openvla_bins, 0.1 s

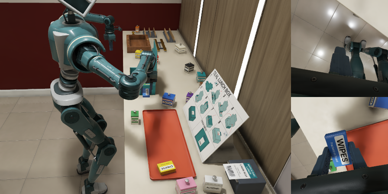R 4 -31 1337, -3 84 54, 100 1 2, 38. L -256 -360 1787, -1 83 56, 40 52 -76, 0. Base. Camera 1678, 2 -83 -56

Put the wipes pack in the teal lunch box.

118 116 145 127 127 126 65 128 128 128 128 128 128 0 128 128 128
